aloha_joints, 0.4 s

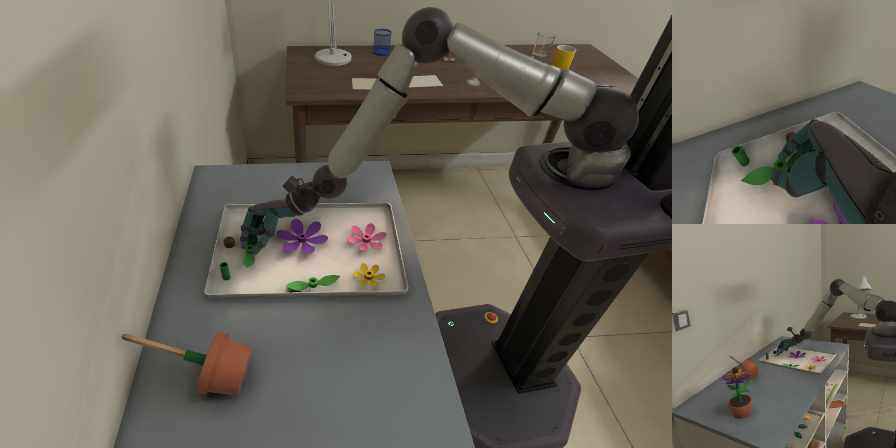R joints 36 75 27 82 -13 -23 34, 720 -121 827, 49 50 -72, 71 -70 0, 7, tips 16 30 125, 16 61 126, 7 44 67, -10 41 60, -21 40 55. Torso joints 744. Base. Camera 672 592 1533, -15 -72 -68, -98 19 2
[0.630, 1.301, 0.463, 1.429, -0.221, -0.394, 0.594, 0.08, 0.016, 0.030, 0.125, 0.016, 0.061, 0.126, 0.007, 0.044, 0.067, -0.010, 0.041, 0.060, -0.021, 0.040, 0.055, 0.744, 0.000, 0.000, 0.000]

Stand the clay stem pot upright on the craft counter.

[0.628, 1.346, 0.463, 1.402, -0.237, -0.408, 0.592, 0.00, 0.016, 0.037, 0.123, 0.017, 0.054, 0.124, 0.007, 0.044, 0.067, -0.011, 0.041, 0.059, -0.021, 0.040, 0.055, 0.744, 0.000, 0.000, 0.000]
